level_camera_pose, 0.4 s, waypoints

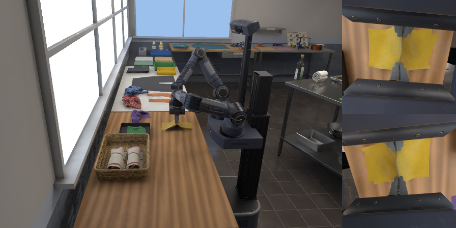R 58 843 1947, 1 99 -14, -100 0 -2, 2. L 59 844 1857, 0 99 14, 100 0 1, 2. Base. Camera 905, 1 39 92, 100 -2 0
R514711737501599486400500498002 L515711714500599514600500501002 B500500500

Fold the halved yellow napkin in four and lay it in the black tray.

R515702737501599486400500498003 L515703714500599514600500501003
